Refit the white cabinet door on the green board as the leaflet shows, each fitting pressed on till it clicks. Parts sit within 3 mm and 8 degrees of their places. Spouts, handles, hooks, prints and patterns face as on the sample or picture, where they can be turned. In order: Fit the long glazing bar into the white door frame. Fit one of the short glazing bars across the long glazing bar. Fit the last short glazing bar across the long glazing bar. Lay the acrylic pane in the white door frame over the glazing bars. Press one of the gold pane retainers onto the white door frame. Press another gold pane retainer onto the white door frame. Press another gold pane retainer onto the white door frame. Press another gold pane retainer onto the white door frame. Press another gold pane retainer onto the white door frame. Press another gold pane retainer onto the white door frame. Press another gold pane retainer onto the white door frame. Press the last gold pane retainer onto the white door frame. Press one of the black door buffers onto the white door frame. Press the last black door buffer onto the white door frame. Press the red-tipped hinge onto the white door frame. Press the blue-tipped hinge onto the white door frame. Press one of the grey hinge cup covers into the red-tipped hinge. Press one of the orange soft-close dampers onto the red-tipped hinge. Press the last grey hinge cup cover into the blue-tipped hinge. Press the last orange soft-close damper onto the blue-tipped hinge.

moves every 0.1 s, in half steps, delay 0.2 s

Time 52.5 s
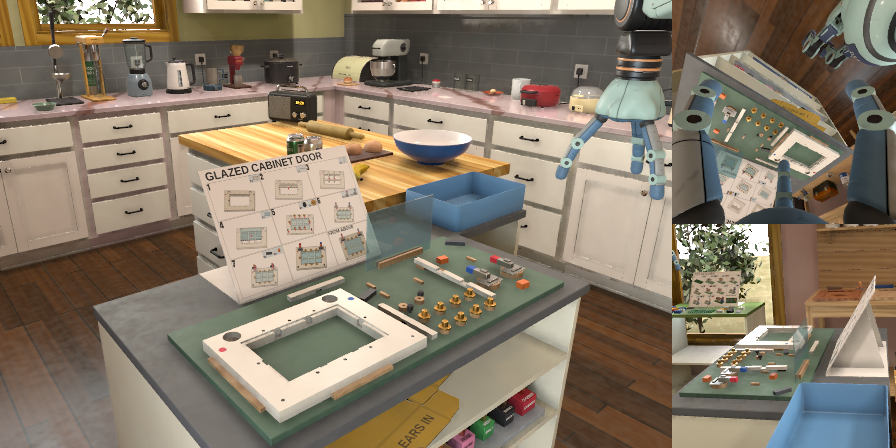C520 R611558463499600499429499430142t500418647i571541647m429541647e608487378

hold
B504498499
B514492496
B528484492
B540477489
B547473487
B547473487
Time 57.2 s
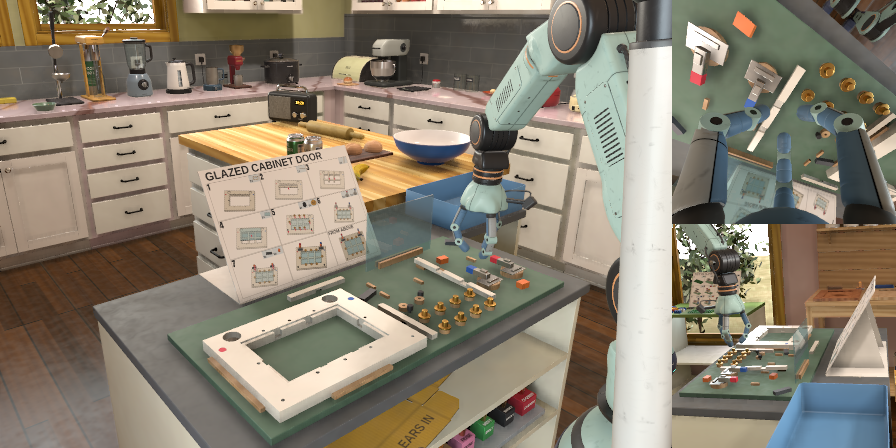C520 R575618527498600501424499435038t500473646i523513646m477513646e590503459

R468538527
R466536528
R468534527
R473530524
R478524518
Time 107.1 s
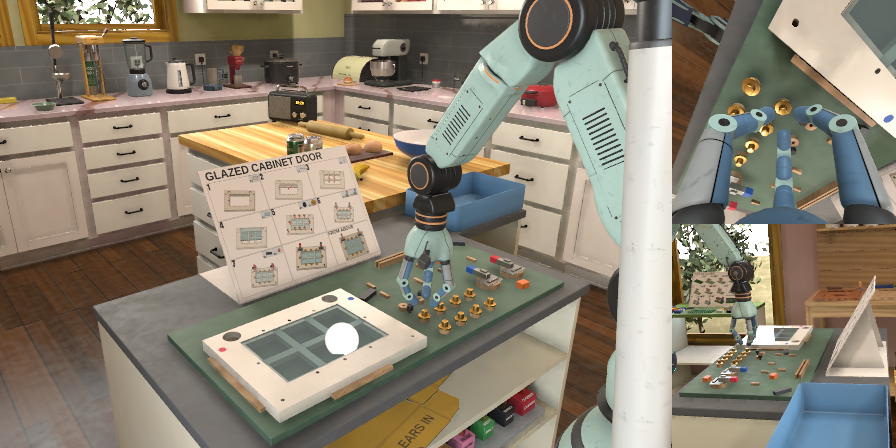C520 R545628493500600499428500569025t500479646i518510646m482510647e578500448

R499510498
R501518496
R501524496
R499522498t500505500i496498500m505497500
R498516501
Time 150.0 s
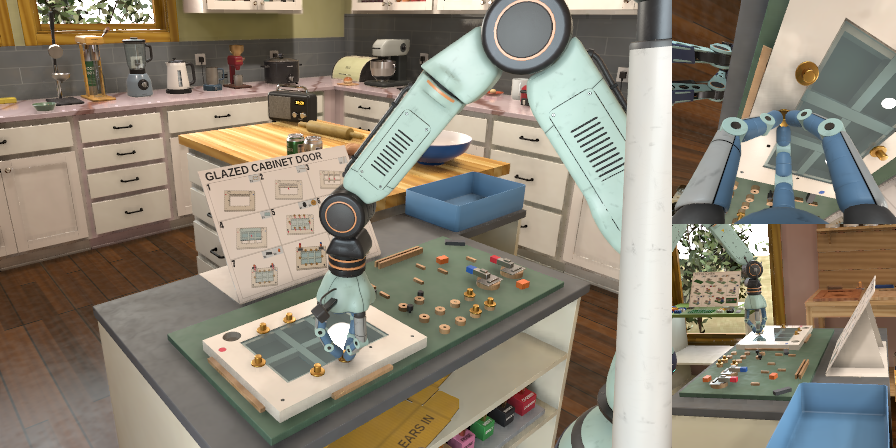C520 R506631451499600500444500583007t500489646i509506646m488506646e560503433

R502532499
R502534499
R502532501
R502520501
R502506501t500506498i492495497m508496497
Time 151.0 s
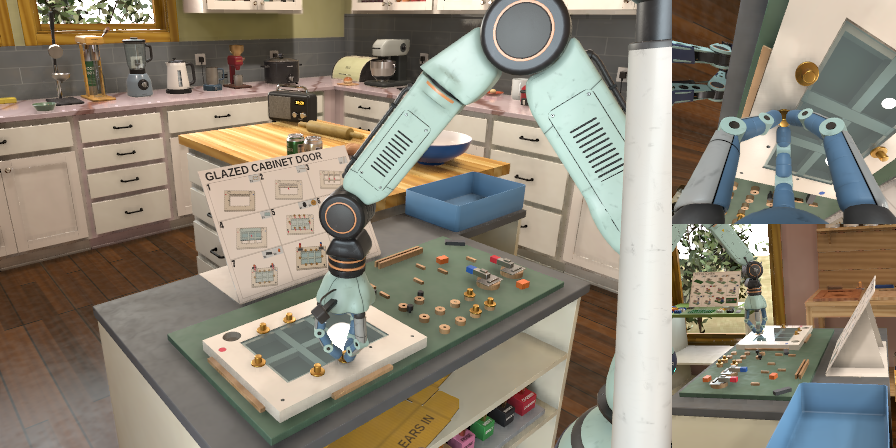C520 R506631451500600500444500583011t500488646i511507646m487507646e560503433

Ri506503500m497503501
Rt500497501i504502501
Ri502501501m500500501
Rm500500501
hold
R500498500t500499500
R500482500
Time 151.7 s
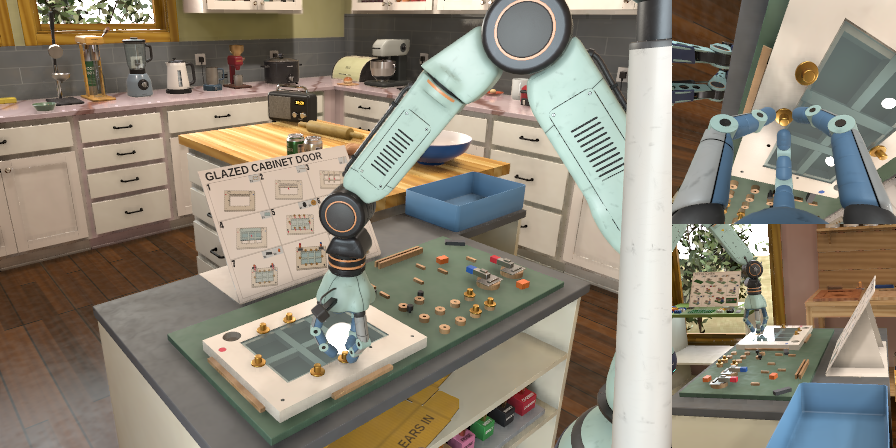C520 R506631451500600500444500583023t500481646i517510646m483510647e560503433

R505466503i501501500m499501500
R523458515t500499500
R544460532
R567472550
R583486561
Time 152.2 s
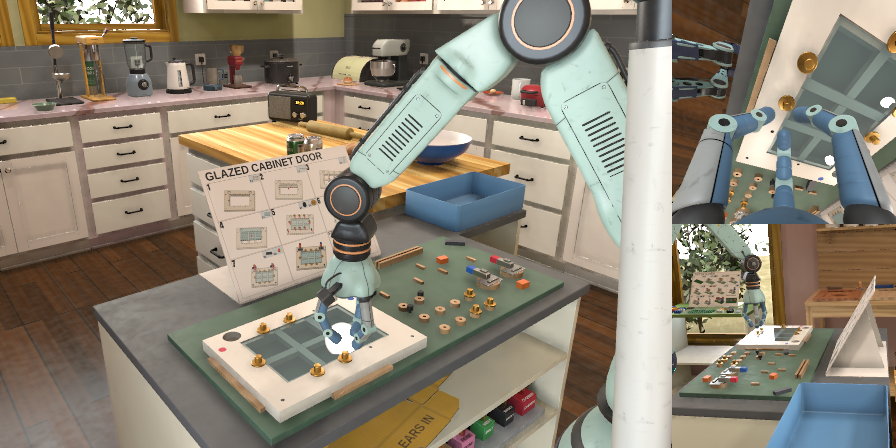C520 R510622455499600500444500583026t500479646i518511646m482511647e568498432

R590494565
R590496565
R590498565
R590500565
R590502567
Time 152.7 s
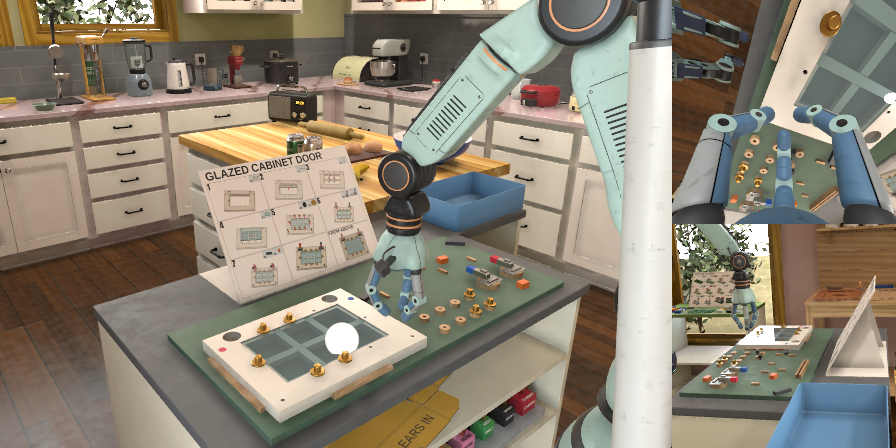C520 R534620471499600499444500583026t500479646i518511646m482511647e580494434

R590502567
R592506566
R590512565
R584524560
R575534555
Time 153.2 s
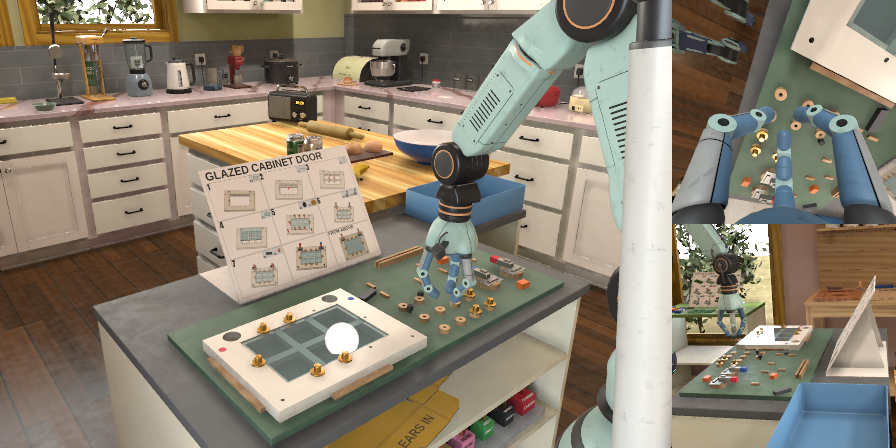C520 R558621489498600499444500583026t500479646i518511646m482511647e587494439

R557532543
R536522528
R518512512
hold
hold
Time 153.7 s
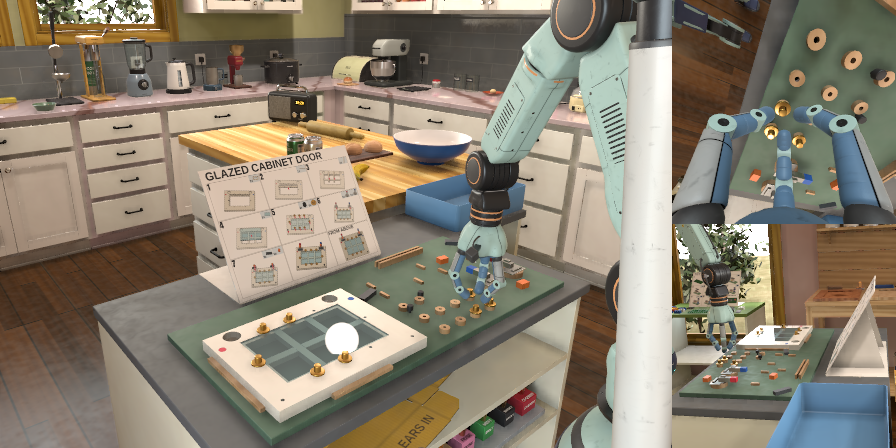C520 R571628498498600499444500583026t500479646i518511646m482511647e588497448

hold
R500510500
R500520500500498500500
R500526500
R500526500t500505500i497498500m504497500
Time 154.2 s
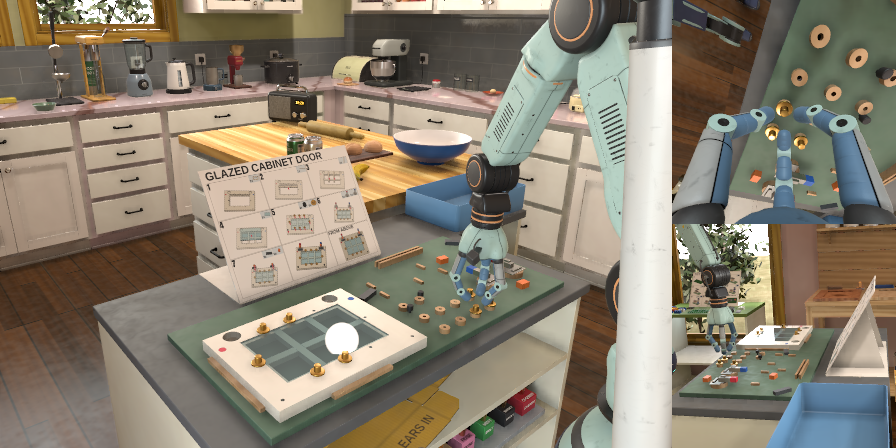C520 R571630498499600500444500583026t500479646i518511646m482511647e588498449

R500516500
R500508500t500505500i497498500m505497500
Rt500505500i496498500m505497500
Rt500505500i496498500m505498500
Rt500505500i496498500m505497500
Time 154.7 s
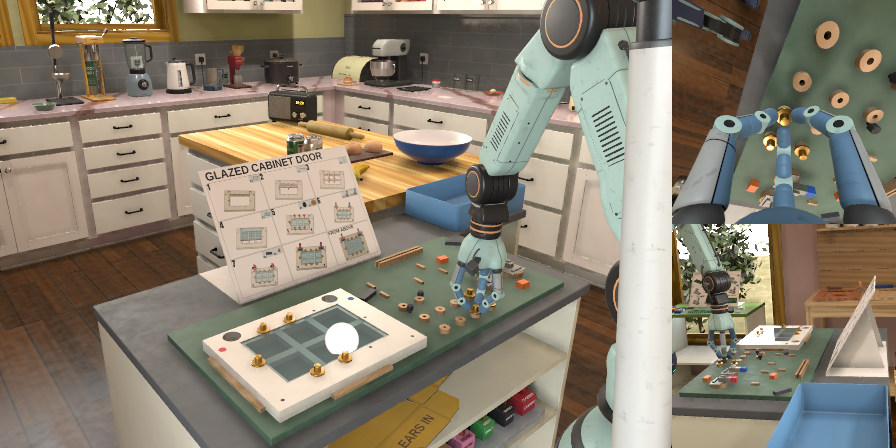C520 R571634498499600499444500583016t500485646i515509646m486508647e587500452

Rt500505500i496497500m505497500
Rt500499500i496497500m501499499
Rt500503498i497498498m505497497
Rt500506496i493496495m509495494
Rt500507496
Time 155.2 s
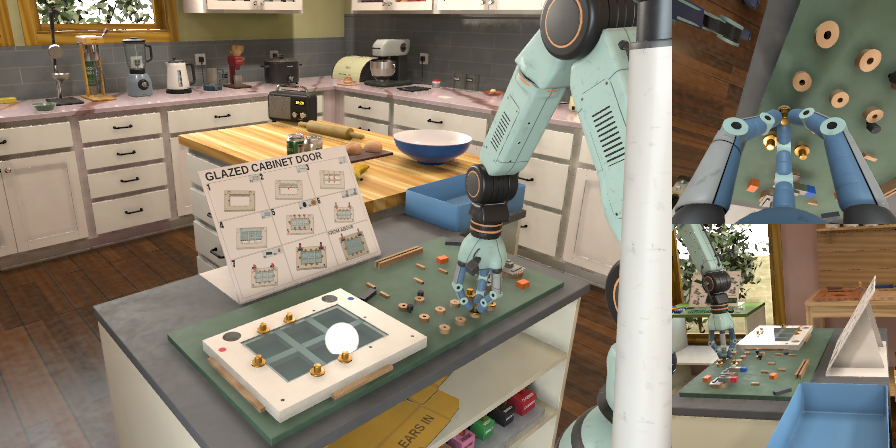C520 R571634498499600500444500583009t500488647i511507647m489506647e587500452

Rt500506497
Rm508496496
R500498500
R500486500
R499470498
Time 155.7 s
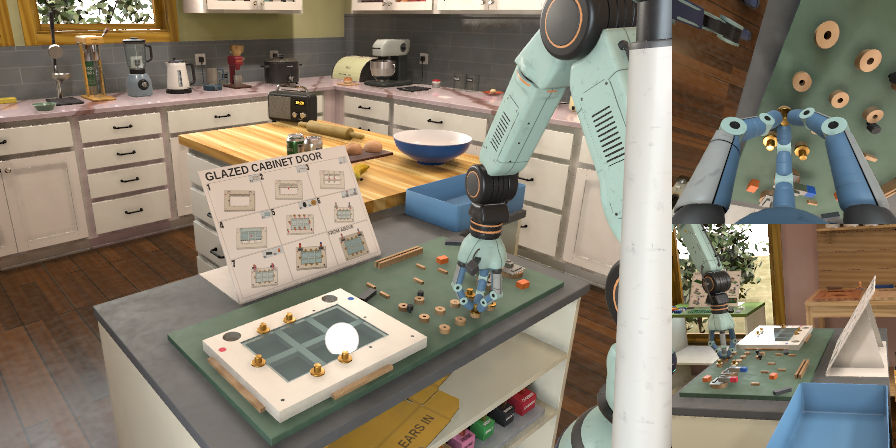C520 R571634498499600499444500583007t500489646i511507646m490506646e587499452

R498456499
R487448499
R454460498
R418476495
R399488494
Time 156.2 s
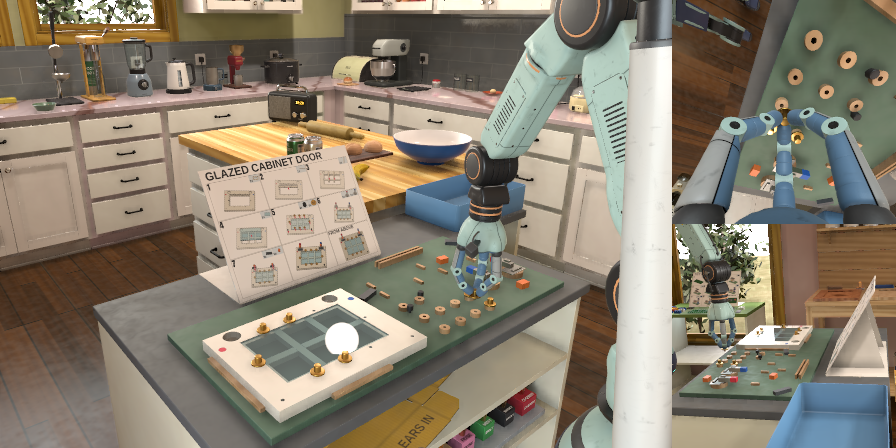C520 R567623498499600500444500583007t500489646i511507646m490506646e588496445

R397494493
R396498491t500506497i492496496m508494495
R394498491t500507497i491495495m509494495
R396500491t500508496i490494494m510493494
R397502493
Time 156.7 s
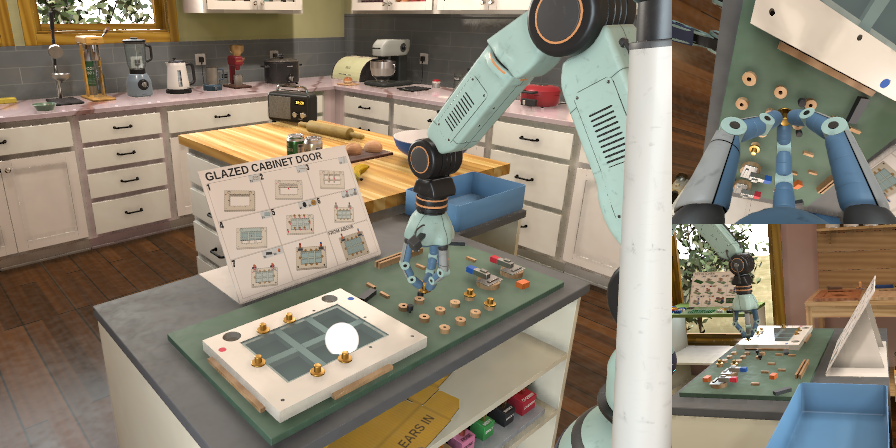C520 R539621496500600499444500583007t500489646i511507646m490505646e578499446

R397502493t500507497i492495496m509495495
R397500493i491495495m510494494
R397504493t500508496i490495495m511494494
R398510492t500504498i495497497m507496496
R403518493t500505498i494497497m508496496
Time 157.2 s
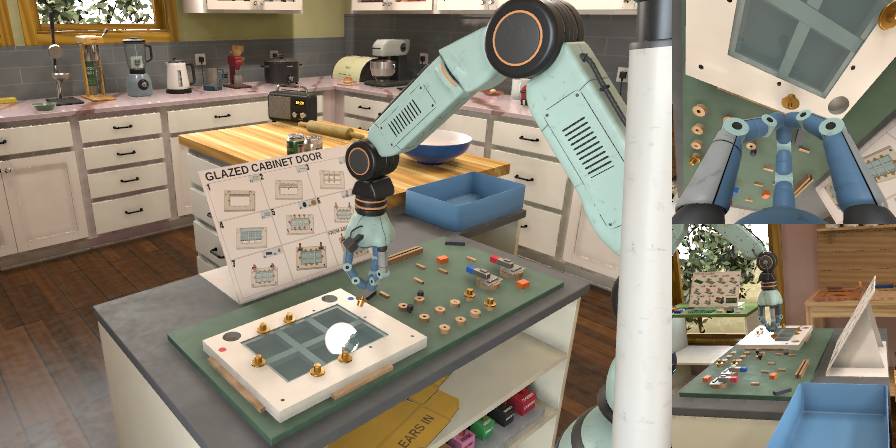C520 R511621494500600499444500583000t500493645i507504644m494503644e564508449

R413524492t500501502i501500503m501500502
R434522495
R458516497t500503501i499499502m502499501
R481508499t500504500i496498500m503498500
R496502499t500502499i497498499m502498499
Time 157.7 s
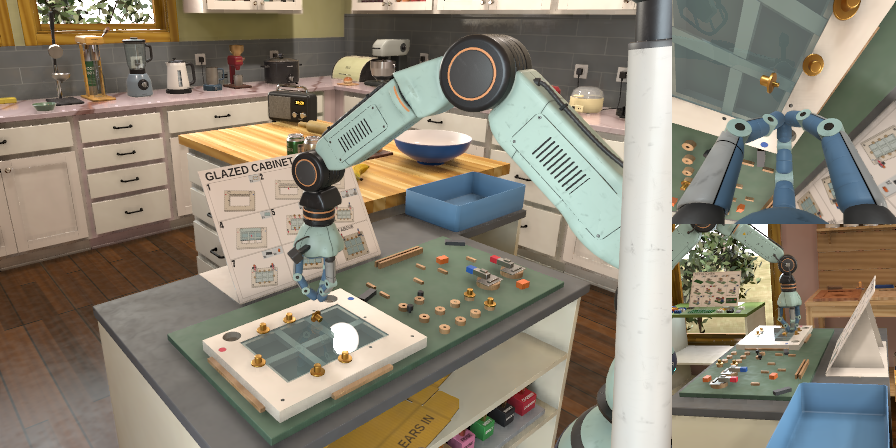C520 R491626492500600499444500583001t500492647i508505647m493504647e552518451

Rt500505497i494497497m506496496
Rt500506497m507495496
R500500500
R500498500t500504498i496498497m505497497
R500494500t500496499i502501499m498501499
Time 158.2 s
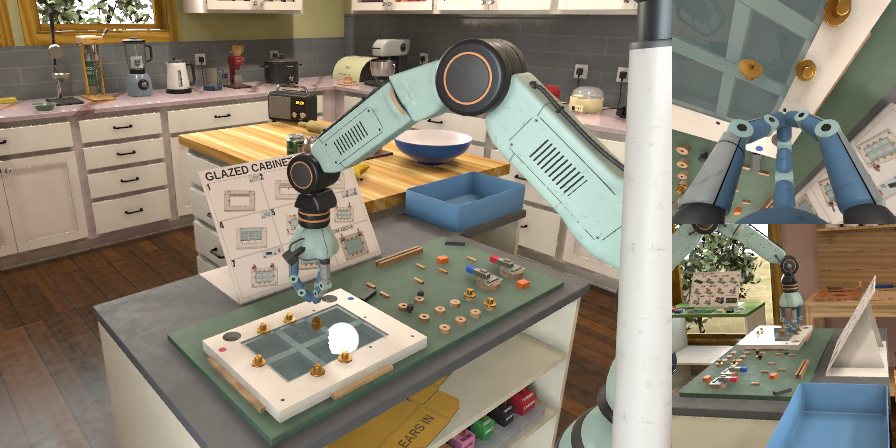C520 R490627492499600499444500583000t500493647i507504647m494504647e551518451

R500492500t500489499i509505499m491505499
R500490500t500487499i511506500m488506499
R500490500t500490500
R500490500
R500494500
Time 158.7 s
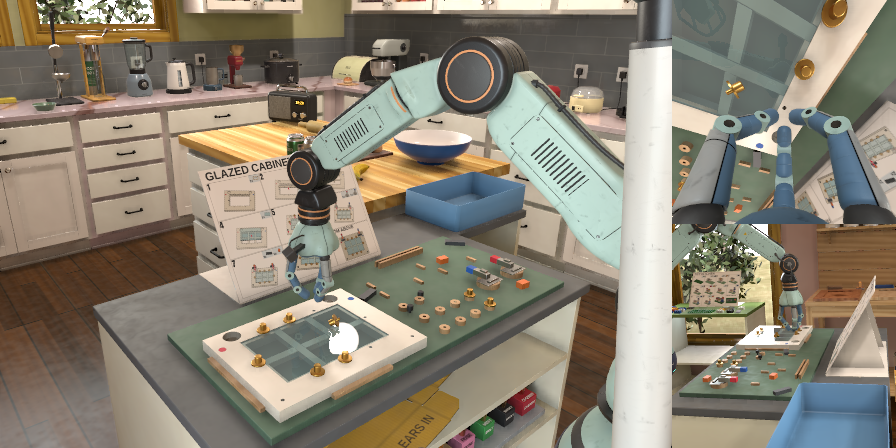C520 R490624492499600499444500583021t500481646i516509646m484509646e552518451

R500496500
hold
hold
hold
hold
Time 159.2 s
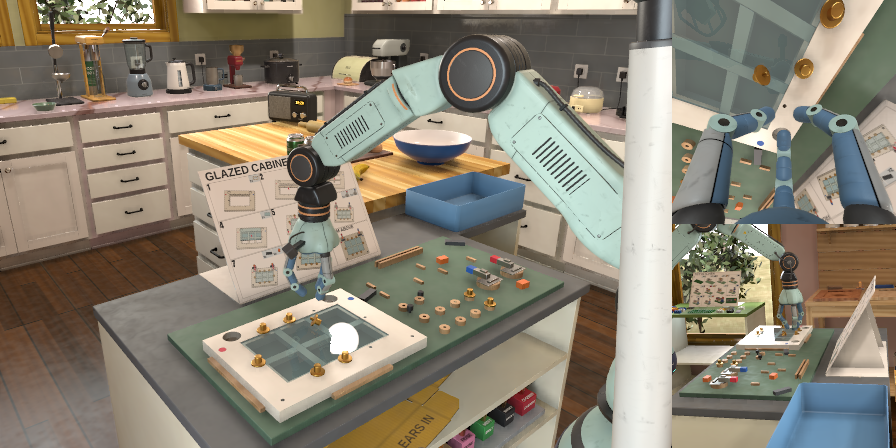C520 R490623492499600499444500583026t500479646i518511647m482510646e552517450

hold
hold
hold
hold
hold
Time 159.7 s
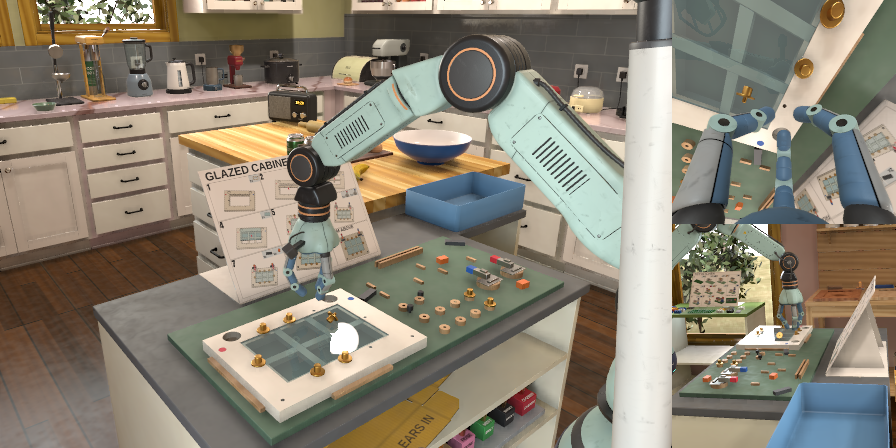C520 R490623492499600499444500583026t500479646i518511647m482510646e552517450

hold
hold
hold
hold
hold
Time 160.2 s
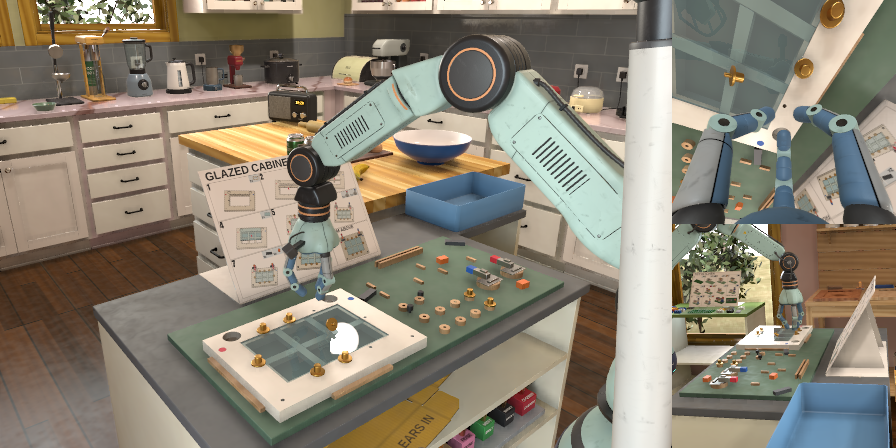C520 R490623492499600499444500583026t500479646i518511647m482510646e552517450

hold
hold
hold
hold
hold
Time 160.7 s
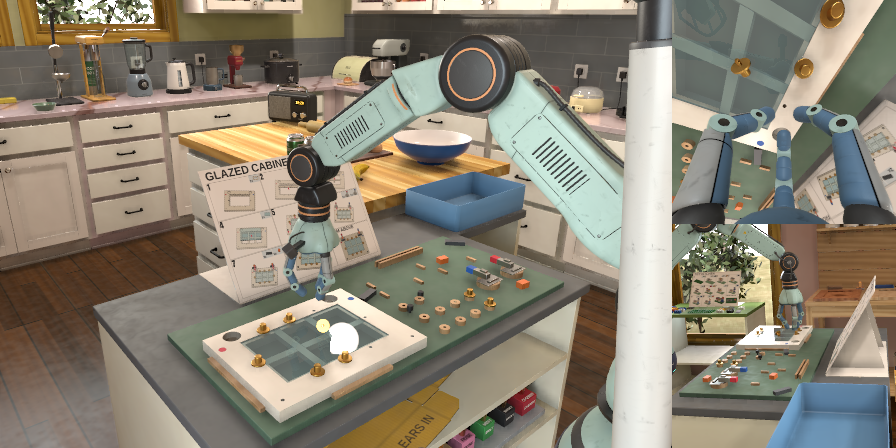C520 R490623492499600499444500583026t500479646i518511647m482510646e552517450

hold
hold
R507498486500496500500t500496500i503502500m497502500
R512496468500492500500
R519498447500488500500
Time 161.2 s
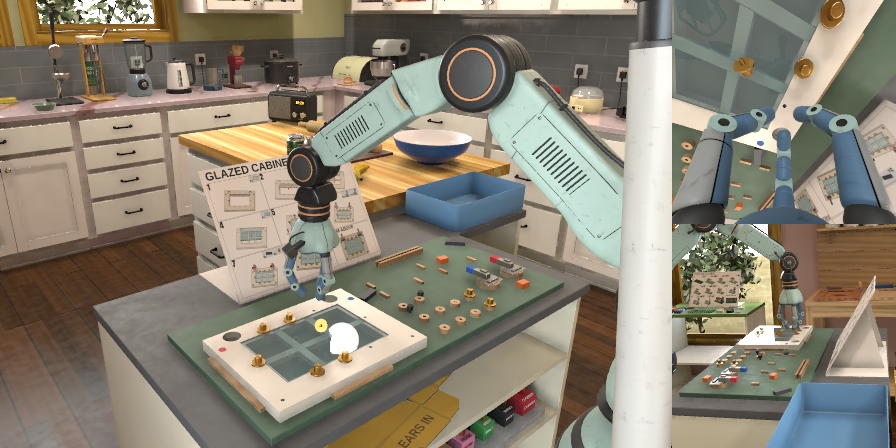C520 R491623491499600499443500582027t500479646i519511647m481511646e553516450

R525506437500484500500
R521512447500486500500
R513514465499492498500
R506510484499496498500
hold
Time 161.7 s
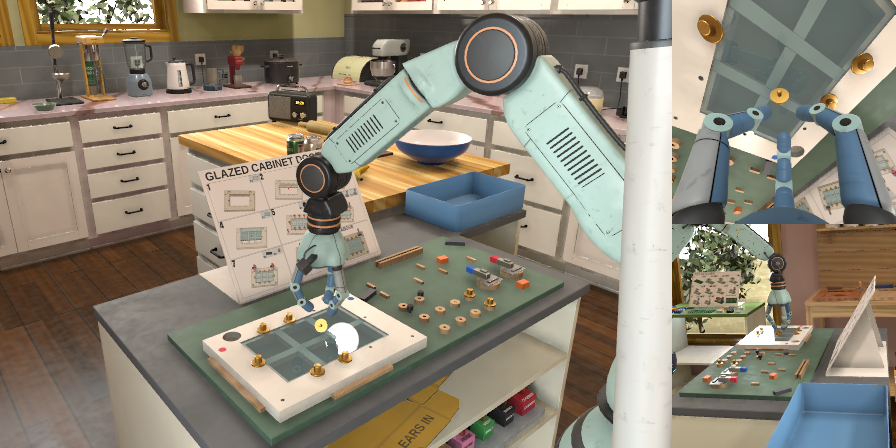C520 R496625478499600500434500575033t500476646i521512647m479512646e556510444

hold
hold
R500508500
R500516500498500501500
R500520500
R500522500
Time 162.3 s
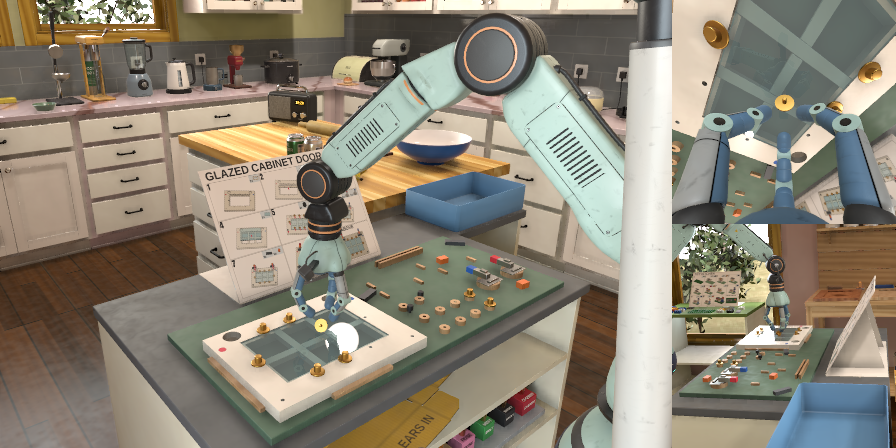C520 R496627477500600499434500575033t500476646i521512647m479512646e555511444

R500520500
R500516500
hold
R500504500
Rt500505500i495497500m504498500
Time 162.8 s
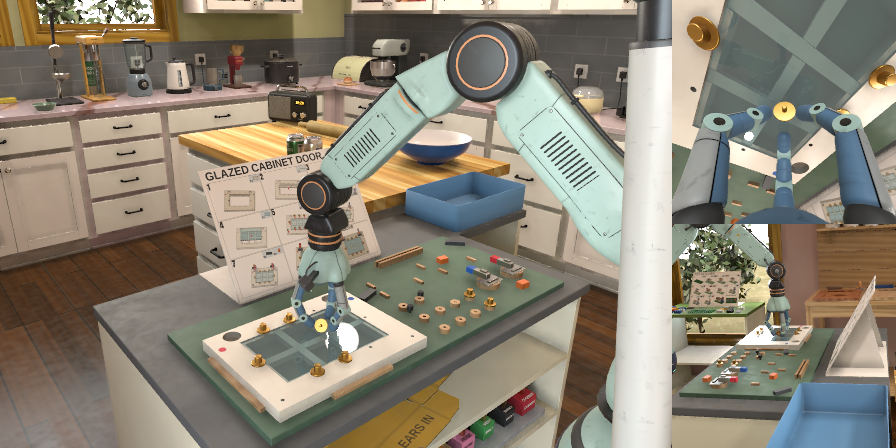C520 R496632477500600499434501575033t500476646i521512647m479512646e553513445

Rt500511500i490494500m510495500
Rt500512500i490494500m510494500
Rt500503500i498499499m503498500
Rt500504498i494496497m505497497
Ri494496497
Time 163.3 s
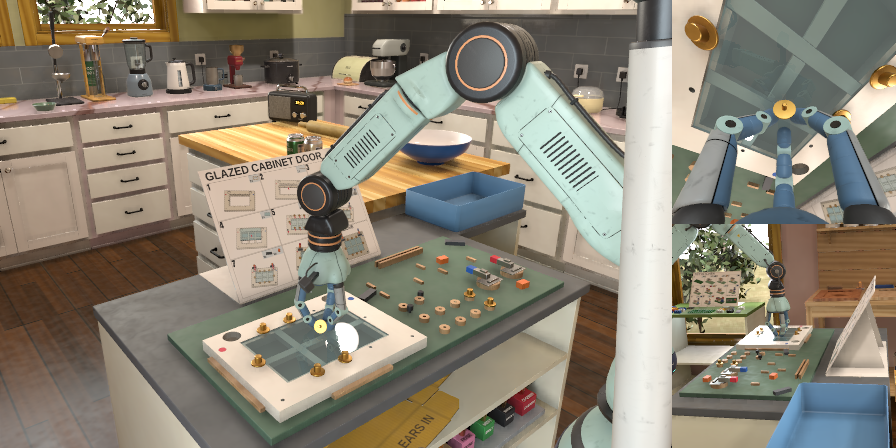C520 R496632477499600499434501575013t500486647i513508647m487507646e553513445

Rt500504499i495497499m504498499
hold
hold
Ri497497498
Ri497496498
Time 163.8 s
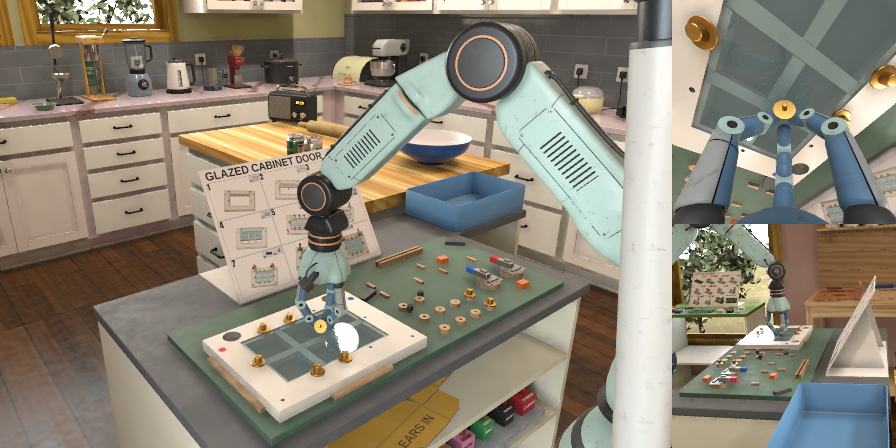C520 R496632477499600499434501575008t500487646i511507646m491506645e553513445

hold
hold
R500502500
hold
hold
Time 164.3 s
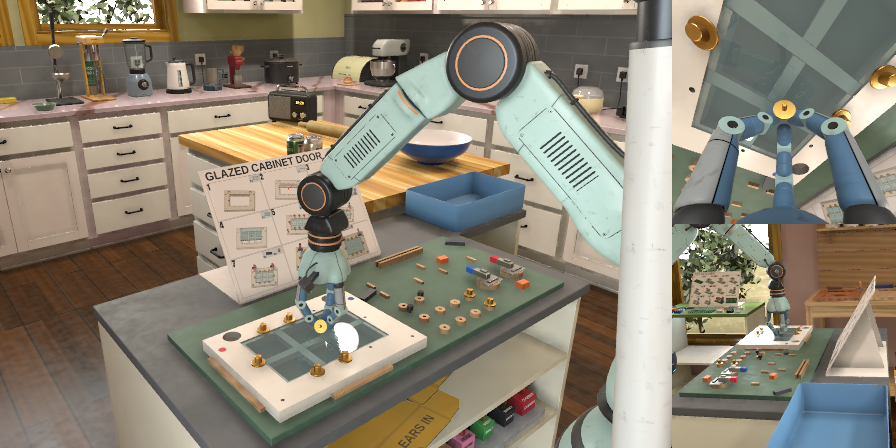C520 R496632477499600499434501575008t500487646i511507646m491505645e553513445

hold
R500486500502502499500
R500474500503504497500
R499478498508512490500
R497490497511520480500
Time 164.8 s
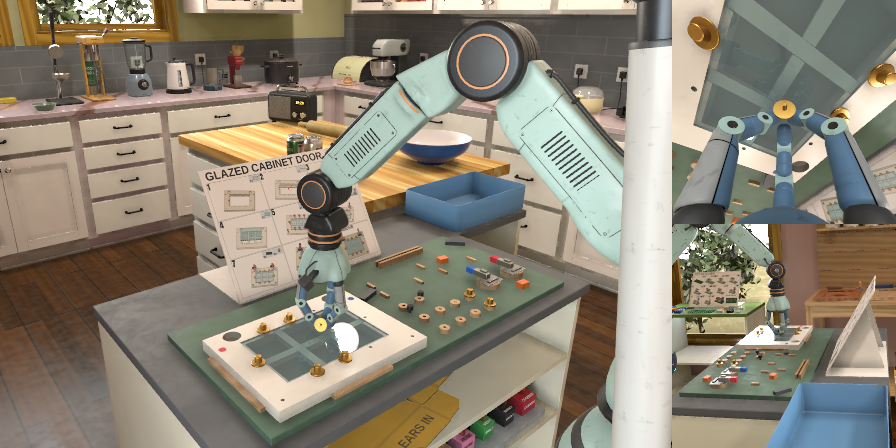C520 R496629478500600500435500576008t500487646i511507646m491505645e554512445

R496494499514524476500t500504498i497495498m501499499
R496496499514524476500
R498496499514524476500
R498496499517524477500
R496494499517524477500i496495498
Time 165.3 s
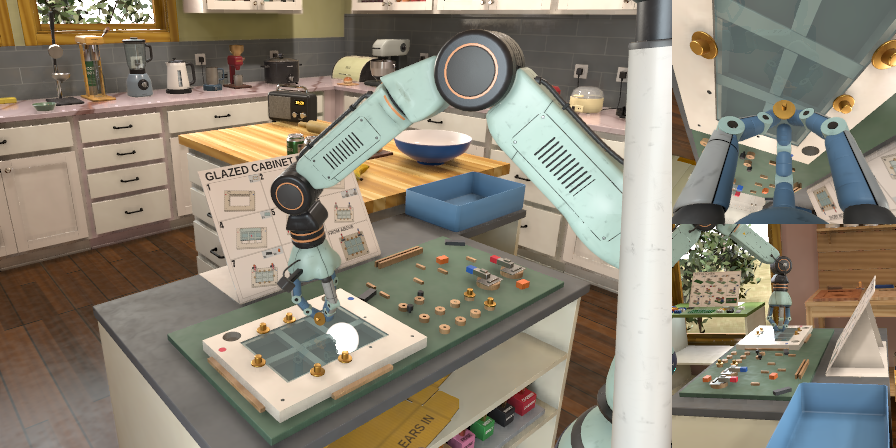C520 R496627477522597509452503588007t500487646i511507646m492505644e547517442

R498496499516524475500
R498498499517524477500
R498498499521522480500i496495497
R498496499523520479500
R498496499523518479500
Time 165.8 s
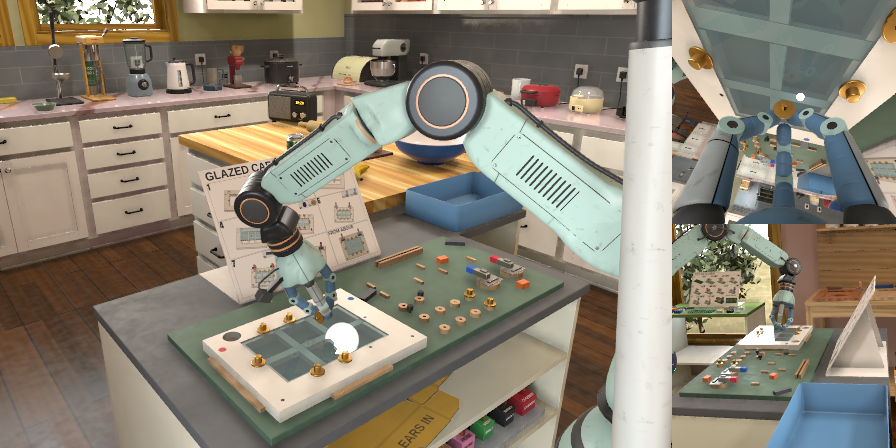C520 R496625478545588517472495596007t500487646i511506646m492505644e538527441

R498498499525518479500
R499498498526518481500
R499498498526518481500
R500498500525518479500
R498498499525520479500
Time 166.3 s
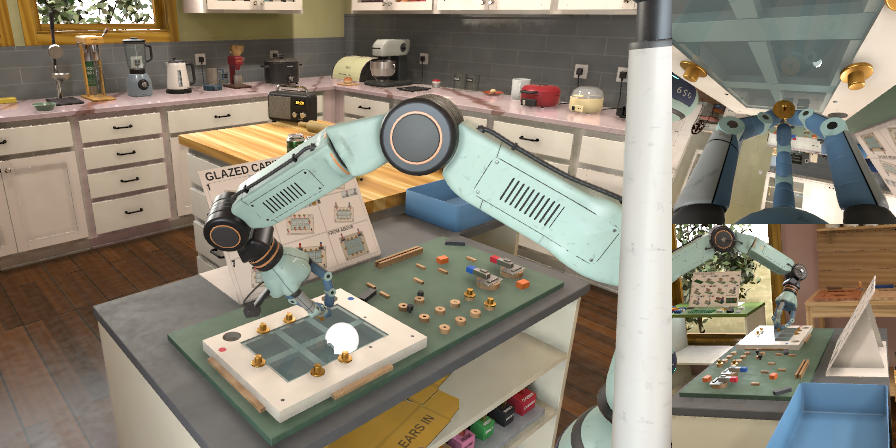C520 R496624477564572526486477596007t500487646i510506646m492505644e529539438

R498498499524518481500
R500498500521514484500
R502500501515510488500
R501500502509506494500
R500500500503502497500
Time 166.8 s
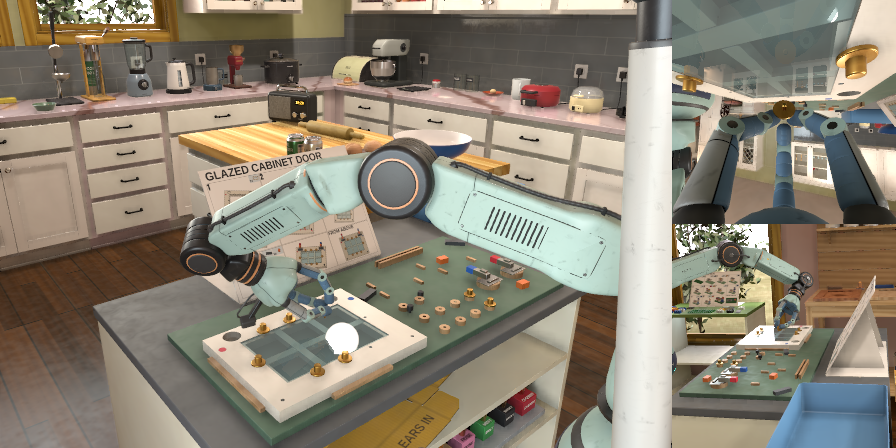C520 R496623477578555529495460591007t500487646i510506646m492505644e523553438

hold
hold
R498506501
R496510501
R496510501499498498500
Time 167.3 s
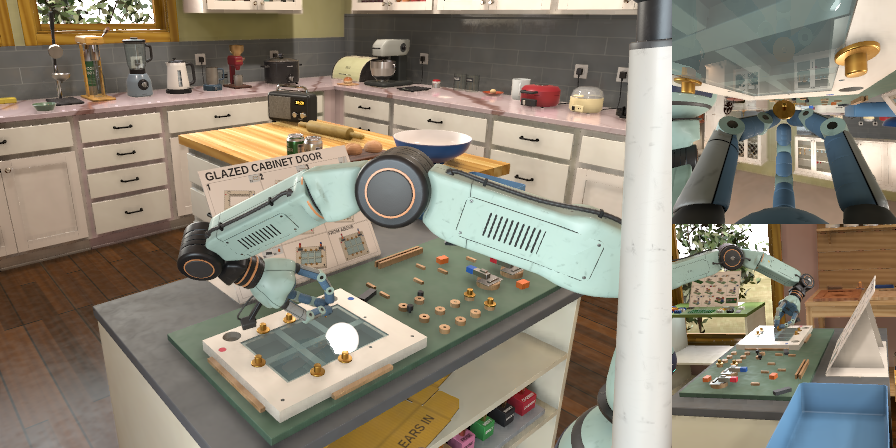C520 R496623477579554529495458591007t500487646i510506646m492505644e522555438

R498508501
Ri497494498m501500500
R500502500
hold
hold
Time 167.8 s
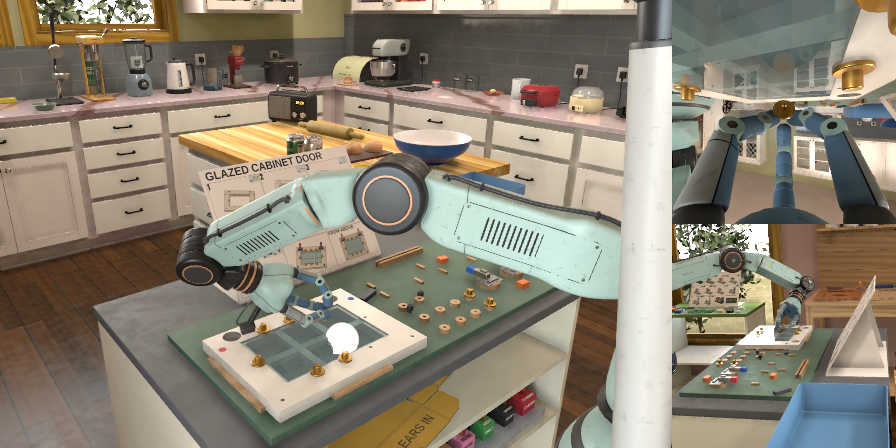C520 R495625478580553529494458591007t500487646i511506646m492505644e522557438

Rt500503499i497496498
Rt500501500i499499499
R500498500t500499500i501501500m499501500
Rt500497500i503502500m497502500
Rt500495500i504502500m495503501
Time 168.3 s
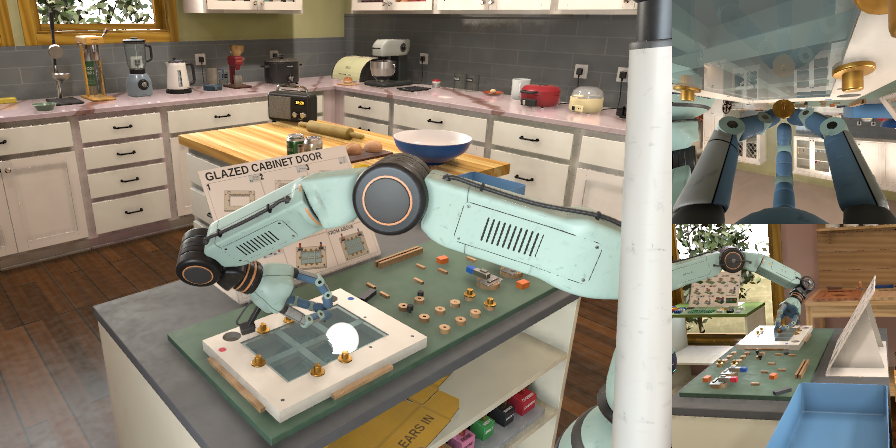C520 R495625478580553529494458591008t500486647i512507647m493505644e522557437

Rt500490500i510505500m489506502
Rt500492500i508505500m490505502
Rm492504502
Rm495502501
hold
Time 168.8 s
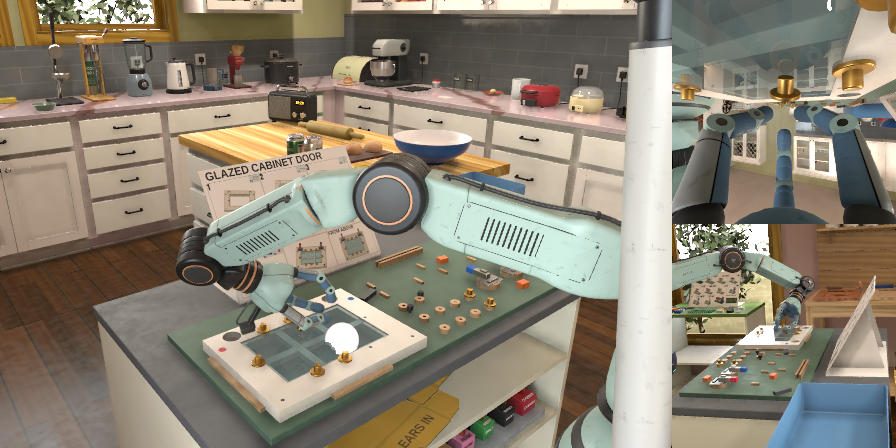C520 R495625478580553529494458591030t500476646i521512647m482511646e522557437

hold
Rm499501500
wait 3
R500498500
hold
hold
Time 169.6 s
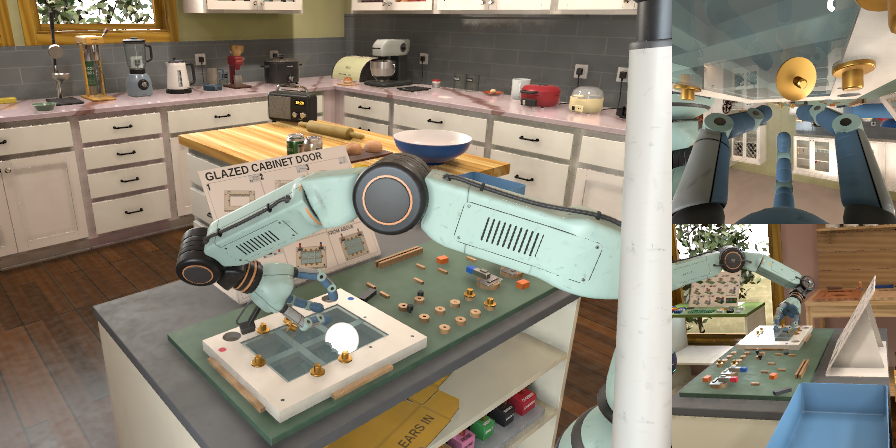C520 R495625478580553529494458591033t500476646i521513647m479512647e522557437

hold
R500492500
R500484500
R500480500
R500480500
R500480500
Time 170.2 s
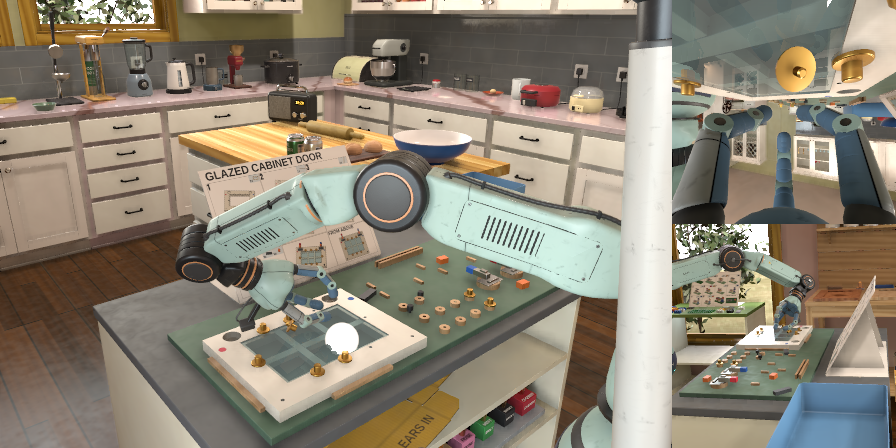C520 R495622478580553529494458591033t500476646i521513647m479512647e522555437

R500482500
hold
hold
hold
R500490500494496502500
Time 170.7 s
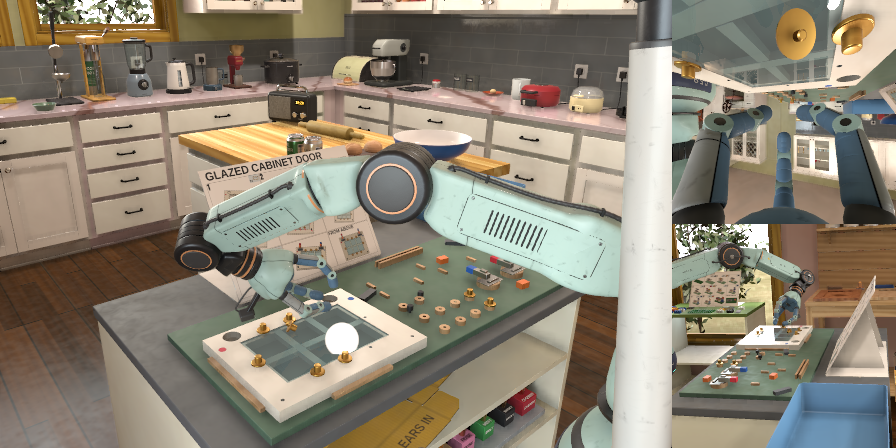C520 R495618478580553529494458591033t500476646i521513647m479512647e523553437

R498482501486492504500t500501500i499499500m501499500
R496484499477486506500t500501500m501500500
R493492498471482508500t500501500
R491494496469480508500t500499500
R491496496471480508500t500499500
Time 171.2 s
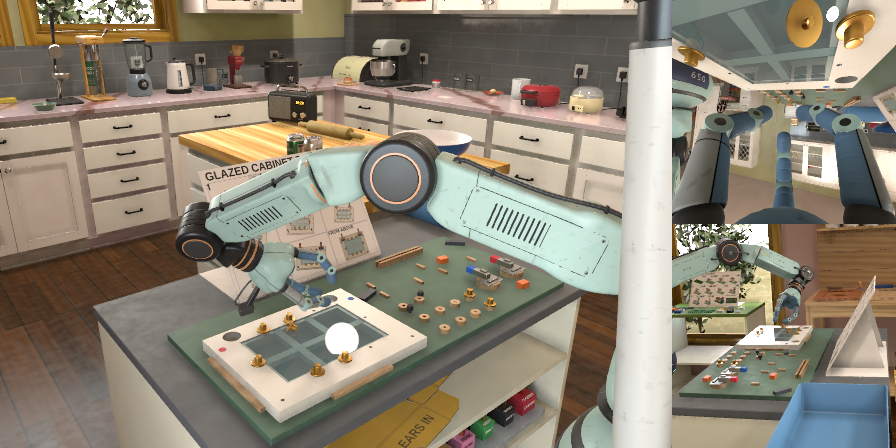C520 R495616477575559528488470595031t500477646i521512647m479512647e525546437

R489496497472478510500
R489498497472478510500
R489496497472476510500
R488498495473476509500
R488498495474474511500
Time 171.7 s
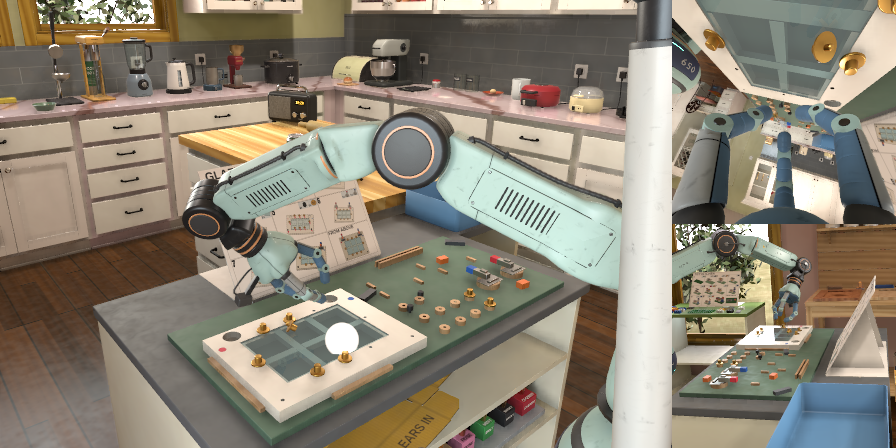C520 R492615476565572524470495595032t500476646i520512647m479512647e529538438

R489498497474474511500
R491500498476474511500
R491502496476474511500
R493504496478472512500
R493506498483470513500
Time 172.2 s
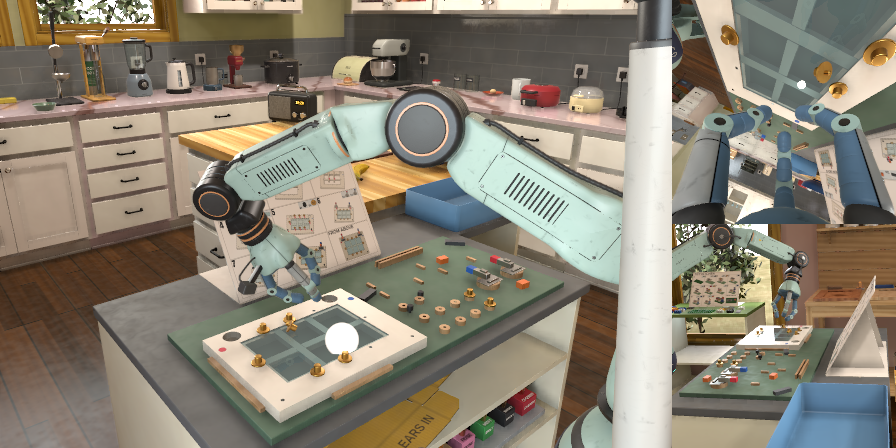C520 R488615475551583520448512584032t500476646i520512647m479512647e533531438

R496508499485470512500
R498510499485468512500
R498510499485468514500
R498510499485468514500
R498512499485468512500
